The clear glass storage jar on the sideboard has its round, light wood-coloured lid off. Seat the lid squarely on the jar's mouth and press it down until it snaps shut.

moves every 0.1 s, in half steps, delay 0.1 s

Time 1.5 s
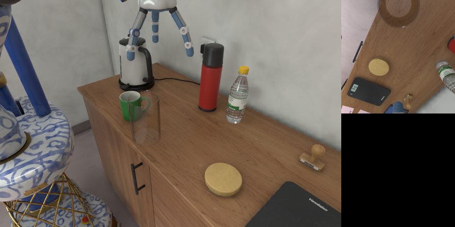C536 R493541383500600500577500563142t500418647i571541647m429541647e416502373

hold
R506508491t500506500i495497500m505497500
R519520478500498500500t500512500i490494500m510494500
R532538466499496498500t500511500i490494500m510494500
R542554455501494497500t500503501i497498501m503498501
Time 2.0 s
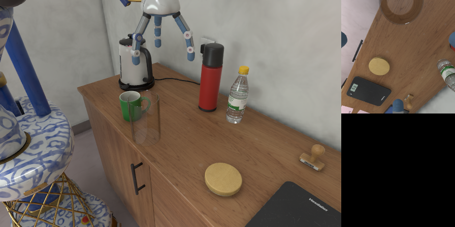C536 R496544380500600500577500564130t500427647i563536647m437536647e417503372

R546566450501492497500t500511502i484491503m516491503
R545574448498492497500t500499499i498499499m502499499
R544576451498494497500t500499498
R542578452499494496500t500499499i501501499m499501499
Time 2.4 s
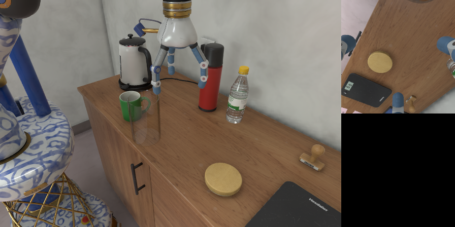C536 R505559369501600499573500568112t500433648i554531648m446531648e423508368

R544580454499492496500t500515501i483490500m517490500
R542578455499492496500t500501500i502501500m498501500
R542580455501494497500
R541580453499494498500
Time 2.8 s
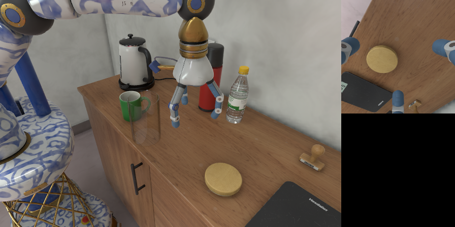C536 R515577359503600500569498572105t500437647i551529648m449529648e430515364

R541578453498494497500i505503499m495503499
R542578455499492496500
R539572457499492496500
R535562462499494496500
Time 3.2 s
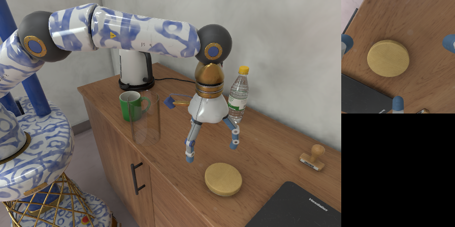C536 R524594349505600500565497576120t500432647i559534647m441534647e439527359

R529548468
R524538474
R514524485
hold
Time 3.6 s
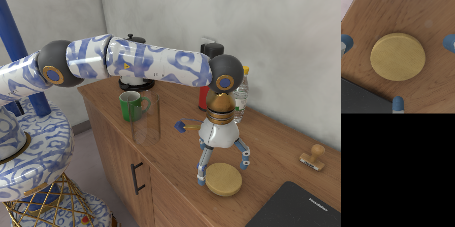C536 R530605343506600500564497577120t500432647i559534647m441534647e445540355

hold
R500498500
hold
R503504501
R513518501
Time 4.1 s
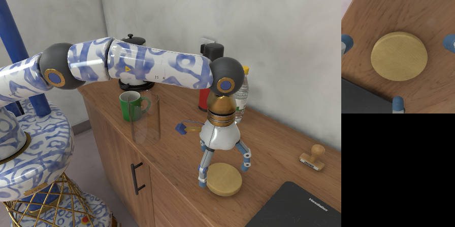C536 R530605342506600499564496577120t500432647i559534647m441534647e445541355

R522534500500498500500
R520546501
R513548501
R504540499
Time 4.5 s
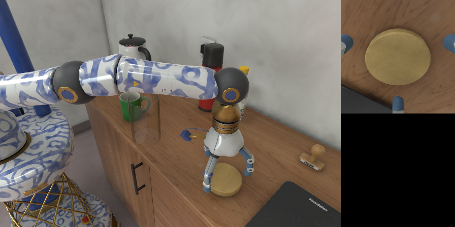C536 R533611343506600500563497578120t500432647i559534647m441534647e449552356

R499530498498500501500
R487512502499500506500
R475500505501500509500
R467494505502500506500
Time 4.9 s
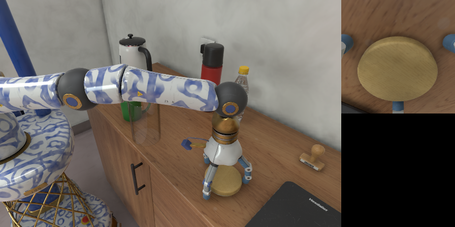C536 R533618343504600499563498578120t500432647i559534647m441534647e450555356

R471494503501500504500
R487494502
R503498501
R504500499501500502500
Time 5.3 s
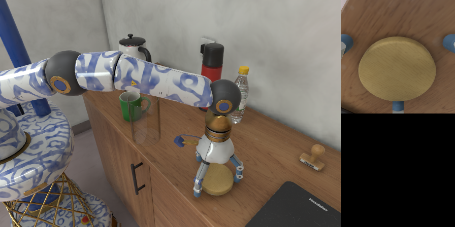C536 R528617343501600500563500578120t500432647i559534647m441534647e447545355

hold
hold
Rt500502500
R503500501t500507500i496497500m505497500
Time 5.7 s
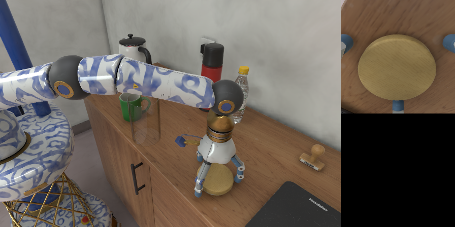C536 R528617343500600500563500578120t500432647i559534647m441534647e448548355

R507500500t500513500i491495500m510494500
R507500500t500510500i490495500m510494500
R506500498t500506500i491495500m508495500
Rt500503500i496498500m504498500
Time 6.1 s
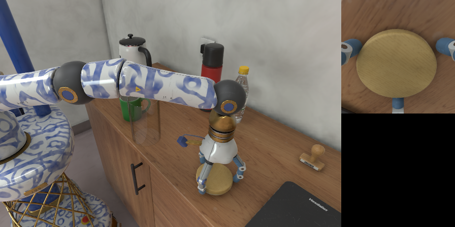C536 R529617343500600500563500578099t500443647i550529647m449529647e449551355

Rt500493500i500499500m501500500
R500498500t500504500i486492499m514492499
Rt500518499i471483495m529483495
Rt500528496i462479489m538478489
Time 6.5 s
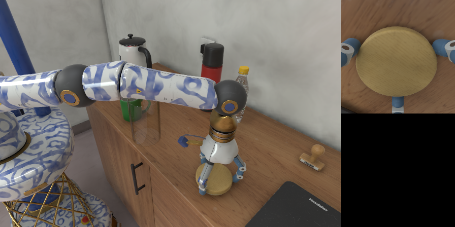C536 R530617343500600500563500578095t500442647i547526647m453526647e449553355

Rt500525497i465482491m535482491
Rt500520499i471485494m530485494
Rt500515499i476489496m525489496
Rt500511500i481491498m520491498
Rt500509500i484493498m517493498
R498496501t500506501i486494499m514494499
R493480507t500505500i487495499m513495499
R483460514i488496499m512496499
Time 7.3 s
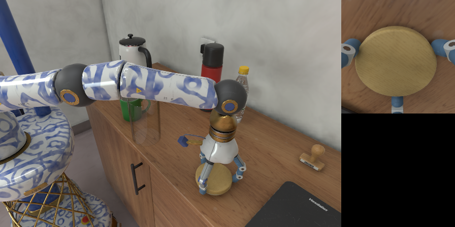C536 R530617344500600500563500578094t500442647i547525647m453526647e449552355

R477434520t500505500i489497499m511497499
R474414522t500504501i490497500m510497500
R472406523
R471404525t500503500
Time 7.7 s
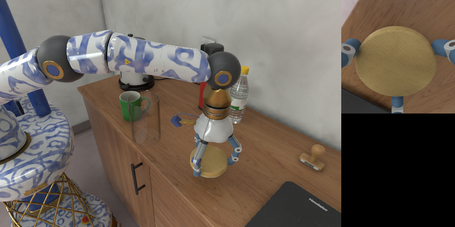C536 R525601348500600500563500578095t500442647i547526647m453526647e444538357

R469406529i490497500
R464408532m510497500
R456416539i491497500
R449424546
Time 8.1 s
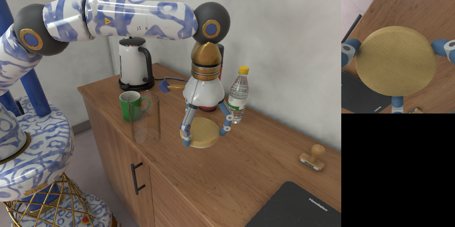C536 R518581354501600500563500578095t500442647i547526647m453526647e437524360

R441438552
R434452559
R428468565
R427484567
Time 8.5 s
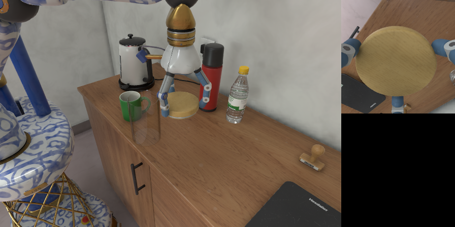C536 R504569367501600500563500578095t500442647i548526647m453526647e424509365

R427500567
R429512563
R437516557
R448518548
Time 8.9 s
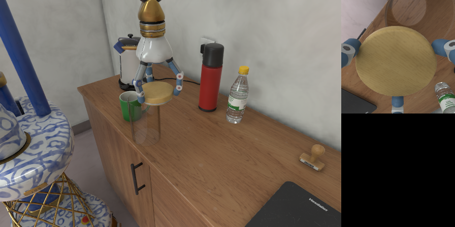C536 R489570381501600500563500578095t500442647i548526647m453526647e409498369

R461516536
R472512523
R485506513
hold
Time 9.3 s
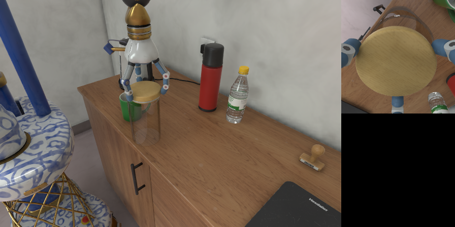C536 R481573388500600500563500578095t500442647i548526647m453526647e402495371

R500500500
Ri490498499
Rt500505500i487496499m512495499
R498502501t500514500i478490497m522490497
R496506505t500519498i471486494m529486494
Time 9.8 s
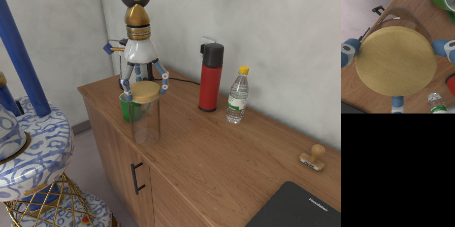C536 R481573388500600500563500578094t500442647i547526647m453526647e402495371

R494508506i471486494m529486494
R495508503i471486494m529486494
R497508502t500518499
R498508504
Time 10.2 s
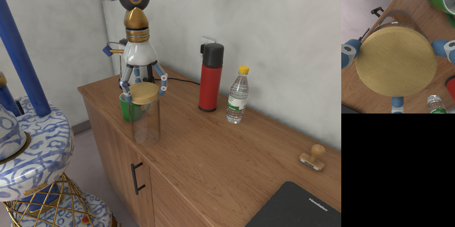C536 R480575389500600500563500578093t500444647i547526647m453526647e402494371

R498510501
R500510500
R500510500
R500510500
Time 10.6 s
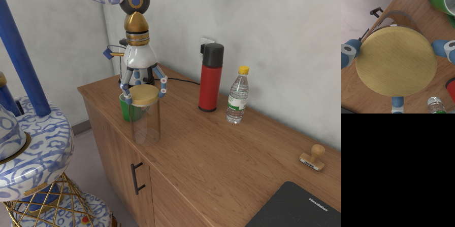C536 R479577389500600500563500578093t500444647i547526647m453526647e402495372

R499510498
R500510500
R500514500
R500516500
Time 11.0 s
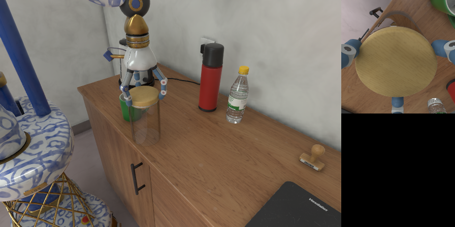C536 R479579389500600500563500578093t500443647i547526646m453526646e403495372

R500516500
hold
Ri472485495m528485495
hold
R500512500t500517499i473486495m527486495
R500506500t500516499i475487496m525487496
R500498500t500514500i477488497m523488497
R500496500i478489497m522489497
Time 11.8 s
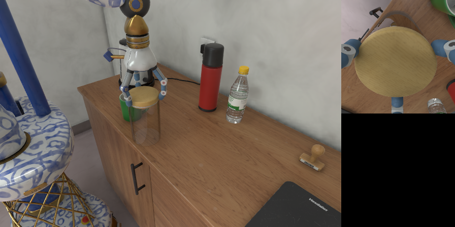C536 R479579389500600500563500578093t500443647i547525646m453526646e403495372

R499494498t500513500i479490497
Rm521490497
R500496500t500513500i480490498
Rm520490498
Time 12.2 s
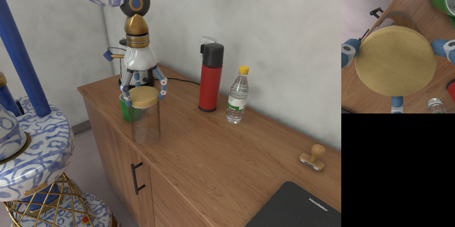C536 R479578389500600500563500578093t500442647i547525647m453525647e402495371

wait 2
R500498500t500509500i485493499m515493499
R500500500t500503500i495498500m505497500
R499498498t500499500i501500500m499500500
R499494498t500499500i501500500m499500500
R500484500t500498500i501501500m499501500
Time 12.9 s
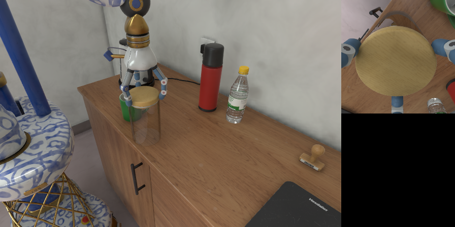C536 R479578389500600500563500578096t500442647i548526647m452526647e402495371

R498470501t500497500i501501500m498501500
R494446499t500494500i505504500m494504500
R489426498t500491500i510507500m490507500
R476422497t500487500i513509500m487509500
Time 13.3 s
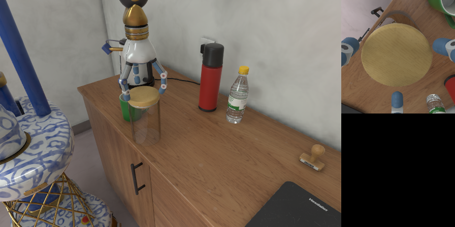C536 R479571389500600500563500578102t500438647i550527647m449528647e401494371

R465428495t500491500i512508500m488508500
R467442494t500493499i508505499
R472458495
R483478497
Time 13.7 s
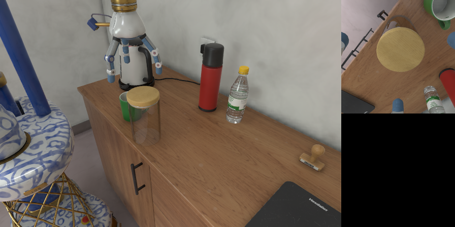C536 R473556388501600500563500578133t500426647i565537647m435537647e393491371

Rt500499500
hold
hold
R500498500
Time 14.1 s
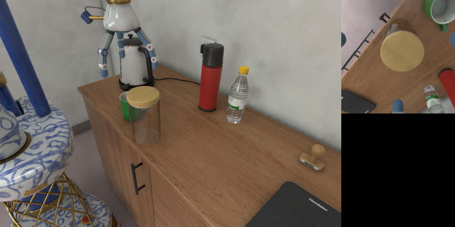C536 R471553388500600500563500578137t500424646i566538646m434538647e391490371

hold
hold
hold
hold
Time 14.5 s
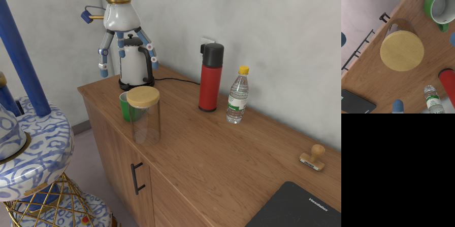C536 R471553388500600500563500578137t500424646i566538646m434538647e391490371

hold
hold
hold
hold
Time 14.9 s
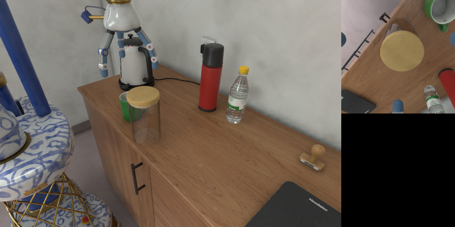C536 R471553388500600500563500578137t500424646i566538646m434538647e391490371

hold
hold
hold
hold
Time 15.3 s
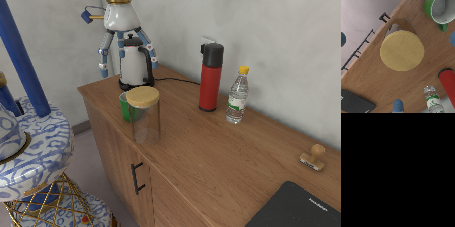C536 R471553388500600500563500578137t500424646i566538646m434538647e391490371

done
